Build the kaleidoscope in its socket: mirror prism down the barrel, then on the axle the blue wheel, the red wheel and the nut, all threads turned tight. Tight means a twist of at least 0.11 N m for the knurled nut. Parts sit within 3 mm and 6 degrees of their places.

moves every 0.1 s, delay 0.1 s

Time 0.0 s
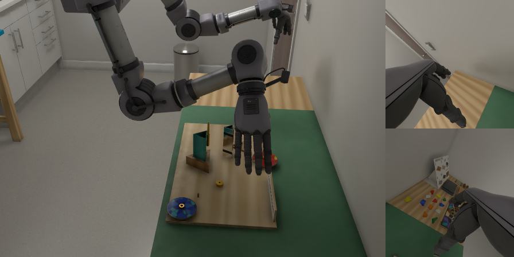C533 R538633427511599496493497400096t515488623i526605624m505606625r484606622l460602603e463621472 L589633629507600501445505417096t515512623i526395624m505394625r484394622l460398603e494612599

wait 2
Rr501490501l500498501
Rr504458494l505476507
Rr505437467l511447495
Rr503451447l512441467
Rr501480455l507464454
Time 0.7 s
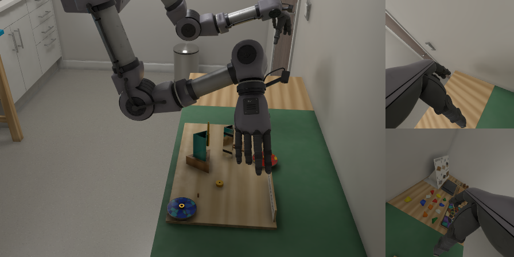C533 R538633427511599496493497400096t515488623i526605624m505606625r488560612l467572609e463621472 L589633629507600501445505417096t515512623i526395624m505394625r484394622l460398603e494612599

Rl501491467
Rr500501493l499502486
Rr500500498l500501494
R497501504500497498500t500504501i500497501m500496500
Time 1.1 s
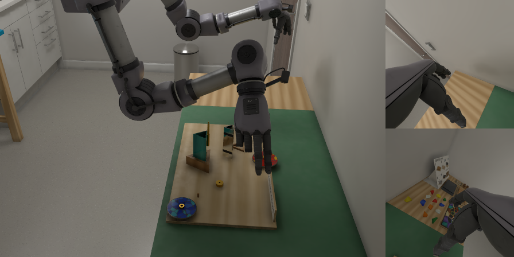C533 R538633427511599496493497400096t515488623i526605624m505606625r489540567l473538563e463621472 L589633629507600501445505417096t515512623i526395624m505394625r484394622l460398603e494612599

R493502511500492495500t500507501i499493501m500493500
R487504520501487491500t500509501i499490501m500490500
R482505528502482487500t500510500i499490500m500490500
R479506531503479485500t500510500i499491500m500489500
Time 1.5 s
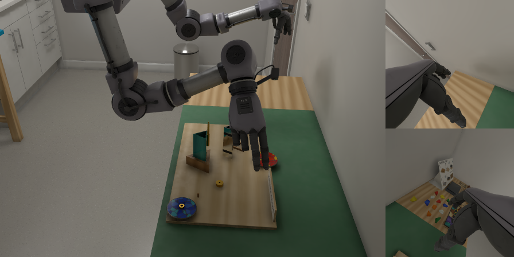C533 R536634431518598498503497400088t515495624i525597626m505599625r489540566l473537560e455624476 L589633629507600501445505417096t515512623i526395624m505394625r484394622l460398603e494612599

R478507532504478484500t500510500i499490500m500489500
R479506532505477485500t500510500i499490500m500489500
R479506532506477485500t500511500i499490500m500490500
R480506531508478485500t500506500i500500499m500498500r500500499
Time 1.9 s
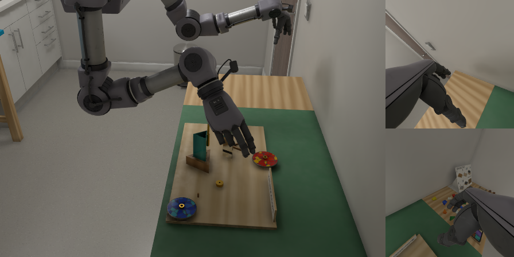C533 R528636445537592511533498406062t515508624i524584626m505585625r489540566l473537560e430624485 L589633629507600501445505417096t515512623i526395624m505394625r484394622l460398603e494612599

R480507530509478486500t501518498i500494499m500492498r500500497l500500498
R484505526508481489500t499500500i500497500m500497500r500500499l500500499
R488504519507486492500t500499500i500499500m500500501r500500501l500500501
R494502511505492495500i500499500m500501501l500500501
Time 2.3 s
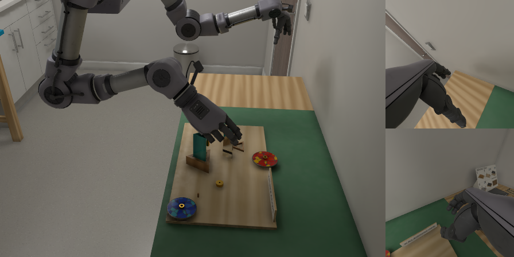C533 R520638458546582533559499419041t516521624i523578625m505576624r489540564l473537558e407618483 L589633629507600501445505417096t515512623i526395624m505394625r484394622l460398603e494612599

R497501504t500499500i500499500
hold
hold
hold
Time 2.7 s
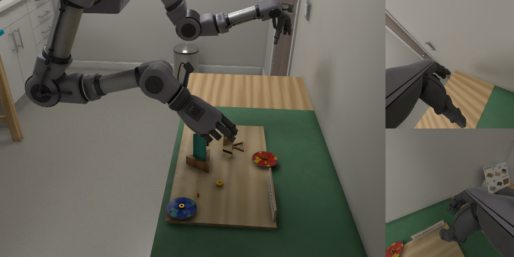C533 R519638461548579540564500423046t515516624i523577625m505578625r489540566l473537560e401616480 L589633629507600501445505417096t515512623i526395624m505394625r484394622l460398603e494612599

hold
B500501500
B499507502
B497517506
B494530510
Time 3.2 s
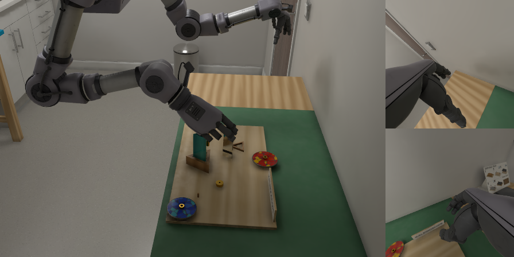C533 R519638462547579540565500424046t515516624i523577625m505578625r489540566l473537560e401616481 L588633631507600501445505417096t515512623i526395624m505394625r484394622l460398603e494612600

B492542514
B490552517
B488558519
B487564521
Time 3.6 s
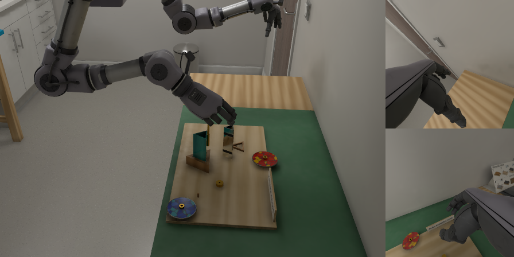C533 R520638484545579542568500426046t515516624i523577625m505578625r489540566l473537560e402616495 L582633656507600502449505414096t515512623i526395624m505394625r484394622l460398603e490612618

B487567522
B487567523
B487565522
B487562521
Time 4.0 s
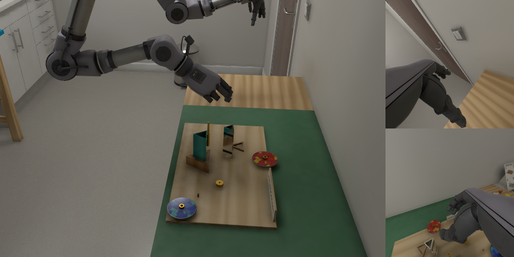C533 R519638518543579545572500431046t515516624i523577625m505578625r489540566l473537560e401616521 L571633693507600502454505411096t515512623i526395624m505394625r484394622l460398603e481612649

B489556518
B491548516
B493538513
B495527509
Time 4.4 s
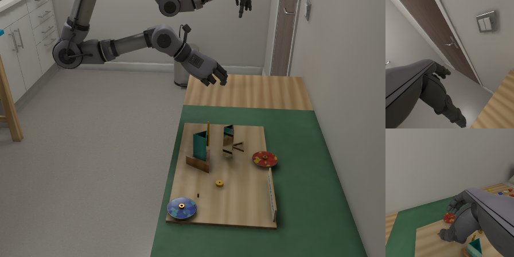C533 R517638545540579547576500435046t515516624i523577625m505578625r489540566l473537560e399616543 L560633722507600502459505409096t515512623i526395624m505394625r484394622l460398603e472612675

B497514505
hold
hold
hold
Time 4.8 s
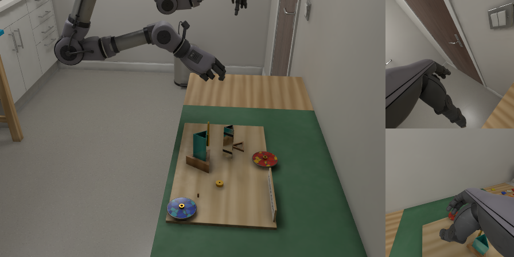C533 R516638551540579547577500436046t515516624i523577625m505578625r489540566l473537560e398616550 L557633729507600502460505409096t515512623i526395624m505394625r484394622l460398603e469612684

hold
hold
hold
R502503498498494501500
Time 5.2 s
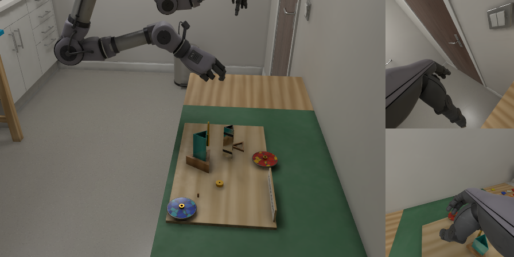C533 R517638551540579547577500436046t515516624i523577625m505578625r489540566l473537560e398616549 L557633729507600502460505409096t515512623i526395624m505394625r484394622l460398603e469612683

R505507496496488503500
R508510492494481504500
R510512492492477505500
R510514492490474504500
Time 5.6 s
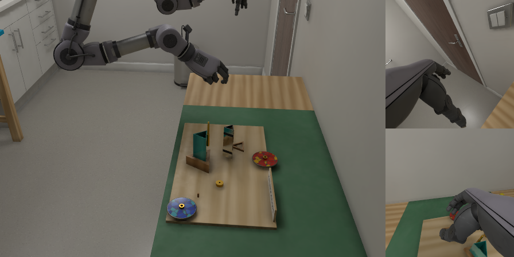C533 R518641549527583549588500452046t515516624i523577625m505578625r489540566l473537560e401615536 L557633729507600503460505409096t515512623i526395624m505394625r484394622l460398603e469612683

R511515493490473503500
R510515492490472503500
R510514491490473502500
R510515492490473501500
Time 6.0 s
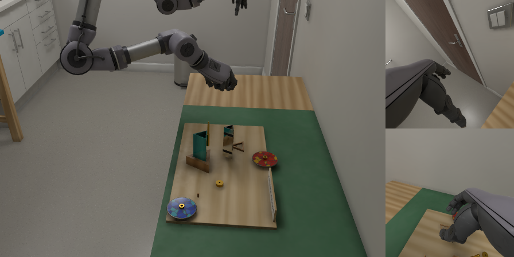C533 R522648546505591542599500489046t515516624i523577625m505578625r489540566l473537560e413611515 L557633729507600503460505409096t515512623i526395624m505394625r484394622l460398603e469612683

R509515493490473500500
R509514493490473498500
R509515493489473497500
R509515494490474496500
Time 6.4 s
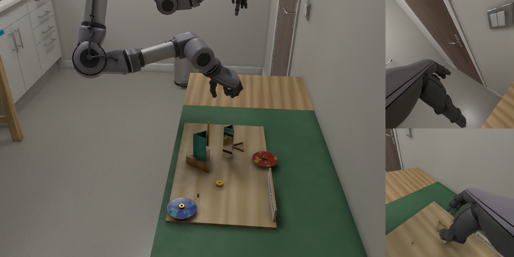C533 R525654542493596528596500527046t515516624i523577625m505578625r489540566l473537560e424609508 L557633729507600503460505409096t515512623i526395624m505394625r484394622l460398603e469612683

R508515494490473496500
R508516493490473495500
R508515493491473494500
R507515494492473493500
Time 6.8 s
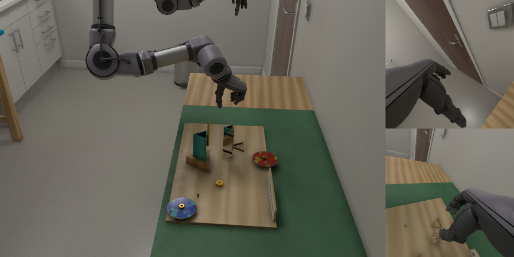C533 R528661539492599511579500561046t515516624i523577625m505578625r489540566l473537560e433612510 L557633729507600503460505409096t515512623i526395624m505394625r484394622l460398603e469612683

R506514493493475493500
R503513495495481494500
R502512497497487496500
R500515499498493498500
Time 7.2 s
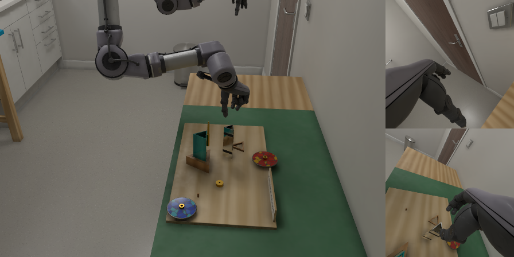C533 R531667536499600501556500583046t515516624i523577625m505578625r489540566l473537560e439613512 L557633729507600503460505409096t515512623i526395624m505394625r484394622l460398603e469612683

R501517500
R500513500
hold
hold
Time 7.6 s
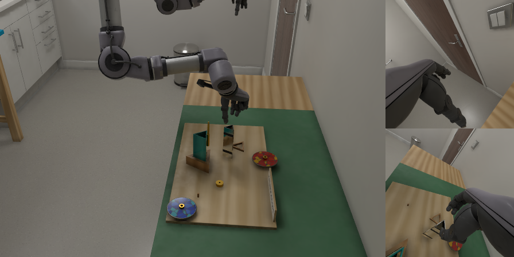C533 R531672536500600500553500585046t515516624i523577625m505578625r489540566l473537560e441615515 L557633729507600503460505409096t515512623i526395624m505394625r484394622l460398603e469612683

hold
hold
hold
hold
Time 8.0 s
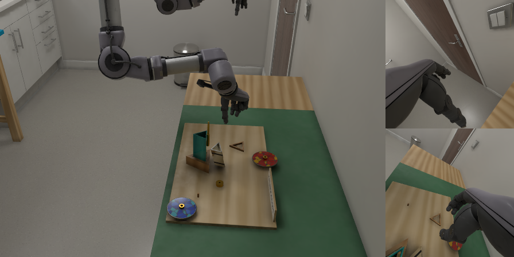C533 R531672536500600500553500585046t515516624i523577625m505578625r489540566l473537560e441615515 L557633729507600502460505409096t515512623i526395624m505394625r484394622l460398603e469612683

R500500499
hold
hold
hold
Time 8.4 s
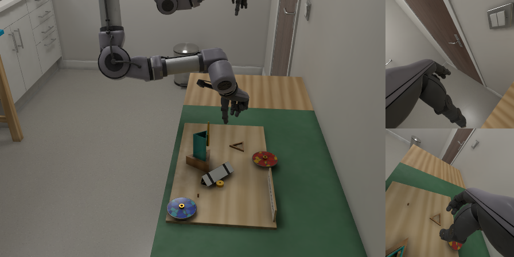C533 R531672536500600500553500585046t515516624i523577625m505578625r489540566l473537560e441615515 L557633729507600502460505409096t515512623i526395624m505394625r484394622l460398603e469612683

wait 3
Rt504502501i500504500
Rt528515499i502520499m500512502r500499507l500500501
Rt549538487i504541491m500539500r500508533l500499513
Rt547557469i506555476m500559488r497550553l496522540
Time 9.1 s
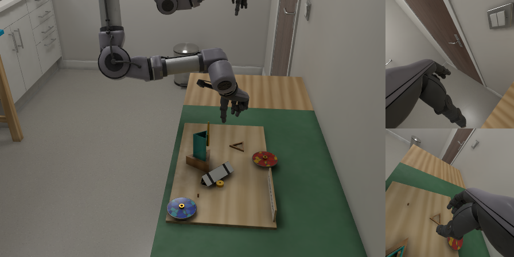C533 R531672536500600500553500585049t535525625i525591625m505586627r489539571l473537561e441615515 L557633729507600503460505409096t515512623i526395624m505394625r484394622l460398603e469612683

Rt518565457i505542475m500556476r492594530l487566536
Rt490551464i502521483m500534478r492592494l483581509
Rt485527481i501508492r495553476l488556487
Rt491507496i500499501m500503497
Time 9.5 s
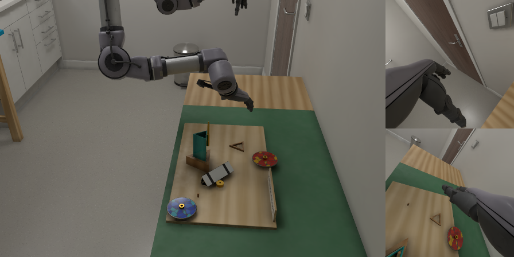C533 R531672536500600500553500585033t564597579i530641600m505650605r481635607l459609597e441615515 L557633729507600503460505409096t515512623i526395624m505394625r484394622l460398603e469612683

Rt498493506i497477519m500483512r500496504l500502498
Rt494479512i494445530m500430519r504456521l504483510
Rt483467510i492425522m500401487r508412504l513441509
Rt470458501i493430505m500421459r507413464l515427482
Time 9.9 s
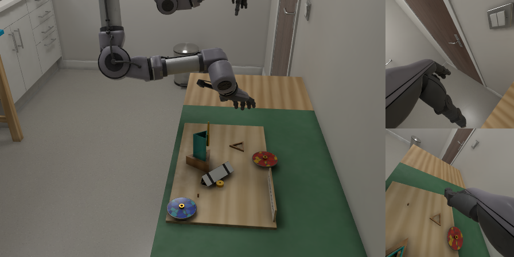C533 R531672536500600500553500585000t555587586i526603625m505601624r483612618l460605598e441615515 L557633729507600502460505409096t515512623i526395624m505394625r484394622l460398603e469612683

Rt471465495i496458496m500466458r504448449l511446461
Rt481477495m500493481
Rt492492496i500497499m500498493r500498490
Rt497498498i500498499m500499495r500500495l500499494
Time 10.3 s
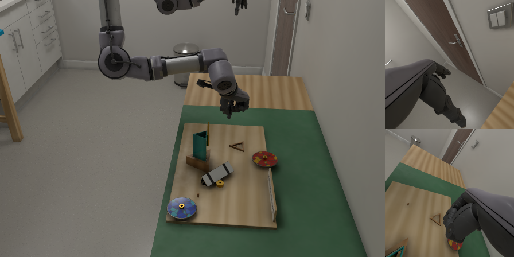C533 R531672536500600500553500585000t524546584i521548625m505544579r489539570l473538565e441615515 L557633729507600502460505409096t515512623i526395624m505394625r484394622l460398603e469612683

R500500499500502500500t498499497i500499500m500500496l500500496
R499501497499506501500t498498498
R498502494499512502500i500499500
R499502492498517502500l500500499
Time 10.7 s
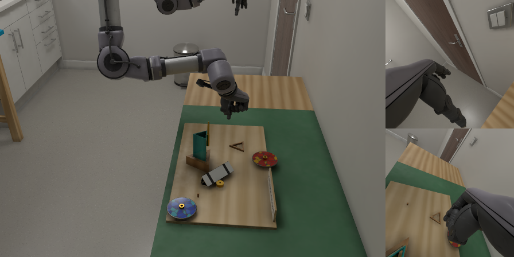C533 R531672535499600499558501582000t521544581i520547625m505544574r489540567l473537560e440615515 L557633729507600502460505409096t515512623i526395624m505394625r484394622l460398603e469612683

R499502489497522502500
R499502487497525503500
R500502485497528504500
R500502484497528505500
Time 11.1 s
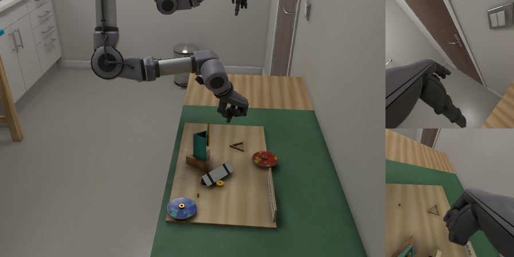C533 R530673530494600497581507559000t521544581i520547624m505544574r489540566l473537559e435615516 L557633729507600502460505409096t515512623i526395624m505394625r484394622l460398603e469612683

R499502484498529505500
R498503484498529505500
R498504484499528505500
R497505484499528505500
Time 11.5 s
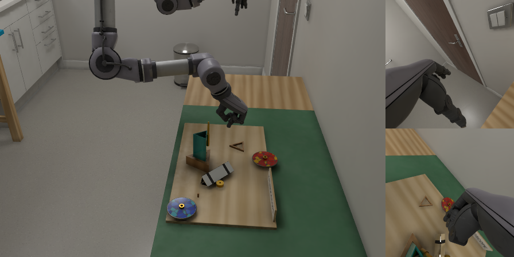C533 R529674523486599498597515521000t521544581i520547624m505544574r489540566l473537559e433616519 L557633729507600502460505409096t515512623i526395624m505394625r484394622l460398603e469612683

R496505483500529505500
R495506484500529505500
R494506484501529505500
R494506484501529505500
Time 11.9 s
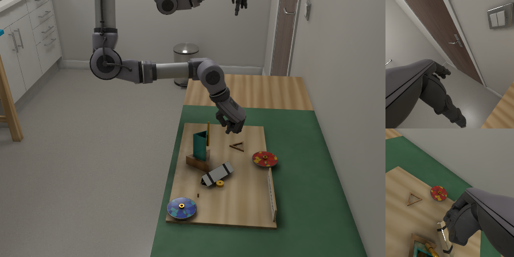C533 R527676517479598506596522481000t521544581i520547624m505544574r489540566l473537559e433617521 L557633729507600502460505409096t515512623i526395624m505394625r484394622l460398603e469612683

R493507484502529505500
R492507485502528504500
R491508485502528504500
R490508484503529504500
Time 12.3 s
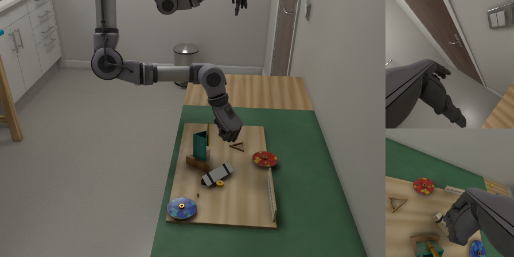C533 R524679511478596518579528446000t521544581i520547624m505544574r489540566l473537559e434617521 L557633729507600502460505409096t515512623i526395624m505394625r484394622l460398603e469612683

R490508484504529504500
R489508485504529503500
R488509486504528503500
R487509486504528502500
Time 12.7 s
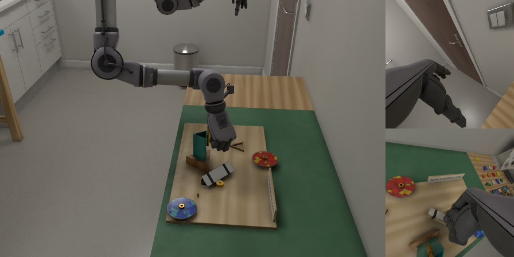C533 R520683505484593532549536421000t521544581i520547624m505544574r489540566l473537559e434616518 L557633729507600502460505409096t515512623i526395624m505394625r484394622l460398603e469612683

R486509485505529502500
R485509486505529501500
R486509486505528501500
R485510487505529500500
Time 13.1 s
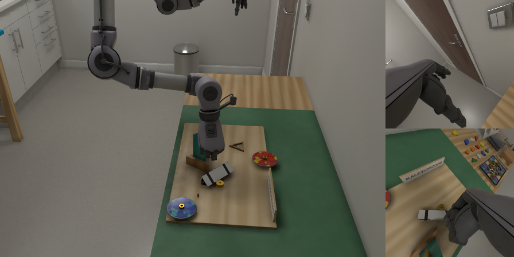C533 R515686500497591542513542410000t521544581i520547624m505544574r489540566l473537559e433614514 L557633729507600502460505409096t515512623i526395624m505394625r484394622l460398603e469612683

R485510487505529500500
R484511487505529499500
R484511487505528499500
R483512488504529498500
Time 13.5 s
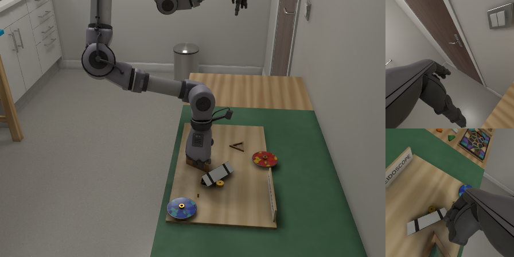C533 R509691494516587546477549416000t521544581i520547624m505544574r489540566l473537559e430611509 L557633729507600502460505409096t515512623i526395624m505394625r484394622l460398603e469612683

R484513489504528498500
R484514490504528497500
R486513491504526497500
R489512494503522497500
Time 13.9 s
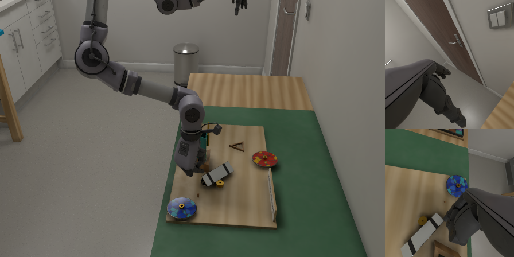C533 R504696490537583541448555435000t521544581i520547624m505544574r489540566l473537559e426608506 L557633729507600502460505409096t515512623i526395624m505394625r484394622l460398603e469612683

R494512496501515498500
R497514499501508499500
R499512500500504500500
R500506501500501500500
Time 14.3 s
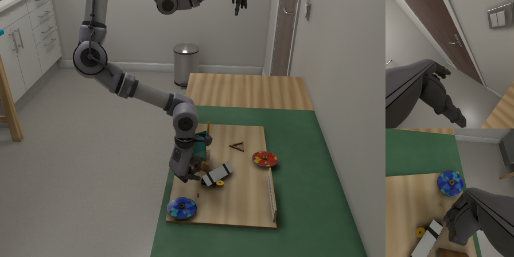C533 R502701488546582535438558447000t521544581i520547624m505544574r489540566l473537559e425609507 L557633729507600503460505409096t515512623i526395624m505394625r484394622l460398603e469612683

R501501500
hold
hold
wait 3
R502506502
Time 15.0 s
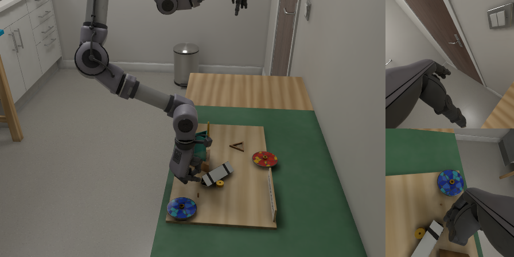C533 R502702488546582534438558447000t521544581i520547624m505544574r489540566l473537559e425610508 L557633729507600502460505409096t515512623i526395624m505394625r484394622l460398603e469612683

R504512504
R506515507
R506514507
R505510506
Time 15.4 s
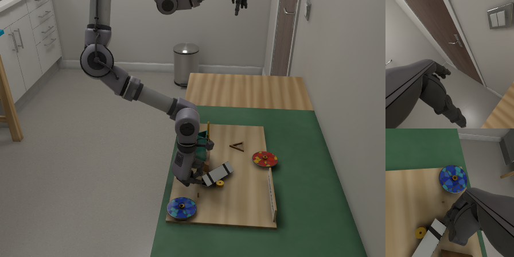C533 R504706490546581535438558447000t521544581i520547624m505544574r489540566l473537559e428612511 L557633729507600503460505409096t515512623i526395624m505394625r484394622l460398603e469612683

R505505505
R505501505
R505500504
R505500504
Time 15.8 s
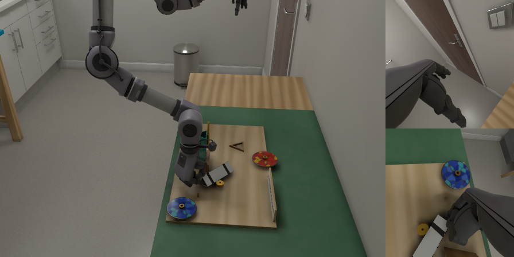C533 R506708492546582534438558447000t521544581i520547624m505544574r489540566l473537559e431614515 L557633729507600503460505409096t515512623i526395624m505394625r484394622l460398603e469612683

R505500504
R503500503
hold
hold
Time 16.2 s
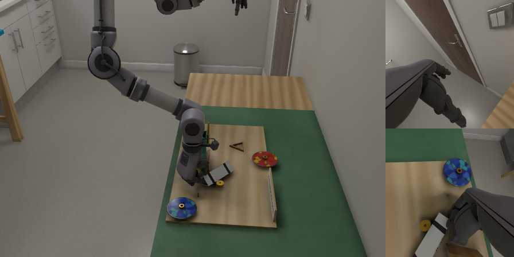C533 R507708493546582534438558447000t521544581i520547624m505544574r489540566l473537559e432615516 L557633729507600503460505409096t515512623i526395624m505394625r484394622l460398603e469612683

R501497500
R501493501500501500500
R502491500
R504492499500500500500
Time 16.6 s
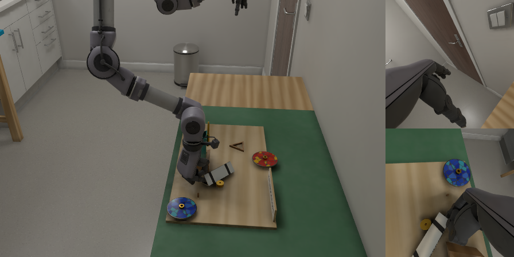C533 R507707493547582534437558447000t521544581i520547624m505544574r489540566l473537559e432615516 L557633729507600502460505409096t515512623i526395624m505394625r484394622l460398603e469612683

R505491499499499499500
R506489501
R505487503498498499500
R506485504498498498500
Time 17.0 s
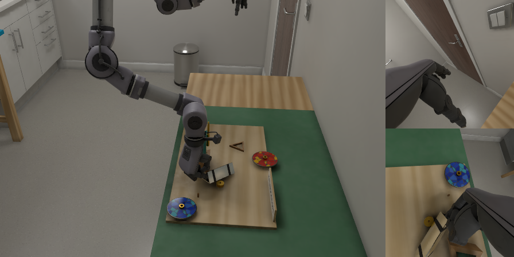C533 R509703494547582533439558446000t521544581i520547624m505544574r489540566l473537559e431614514 L557633729507600502460505409096t515512623i526395624m505394625r484394622l460398603e469612683

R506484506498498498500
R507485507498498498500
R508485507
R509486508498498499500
